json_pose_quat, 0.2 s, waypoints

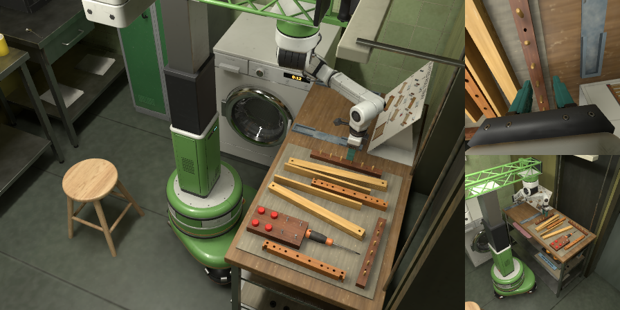R 595 76 935, -1 1 -100, 0 100 1, 42. Base. Camera 673 -1288 2311, -28 62 -73, 91 40 -1
{"arm": {"position": [0.595, 0.076, 0.935], "rotation": [0.003, 0.001, -1.000, -0.003], "gripper": 0.042}, "base": [0.000, 0.000, 0.000]}

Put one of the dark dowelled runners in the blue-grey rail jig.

{"arm": {"position": [0.596, 0.076, 0.933], "rotation": [-0.001, 0.000, -1.000, -0.002]}}
